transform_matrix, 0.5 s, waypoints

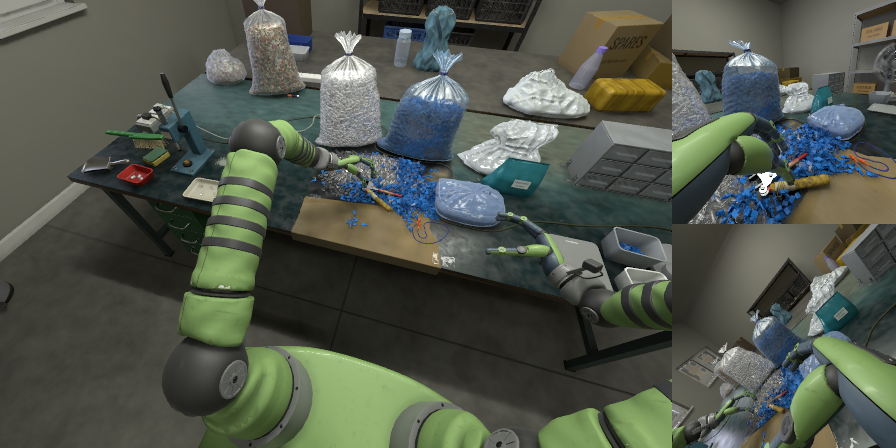R 560 -269 259, 28 94 -19, 95 -29 -5, 118, tips 15 -28 141, 23 110 144, 6 110 144. L 789 128 115, -3 -55 -83, -84 46 -28, 36, tips 16 -41 146, 23 -92 144, 6 -93 144. Camera 46 20 837, 58 17 -79, 28 -96 0
right matrix: 0.101 0.954 0.281 0.560 0.169 -0.294 0.941 -0.269 0.980 -0.048 -0.191 0.259; gripper: 0.118; thumb: 0.015 -0.028 0.141; index: 0.023 0.110 0.144; middle: 0.006 0.110 0.144
left matrix: -0.540 -0.841 -0.033 0.789 -0.692 0.465 -0.553 0.128 0.480 -0.276 -0.833 0.115; gripper: 0.036; thumb: 0.016 -0.041 0.146; index: 0.023 -0.092 0.144; middle: 0.006 -0.093 0.144

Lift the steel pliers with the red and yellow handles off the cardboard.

right matrix: 0.101 0.955 0.280 0.560 0.169 -0.293 0.941 -0.269 0.981 -0.048 -0.190 0.259
left matrix: -0.602 -0.793 -0.091 0.800 -0.670 0.564 -0.482 0.103 0.433 -0.230 -0.872 0.054; thumb: 0.016 -0.041 0.145; middle: 0.006 -0.092 0.144
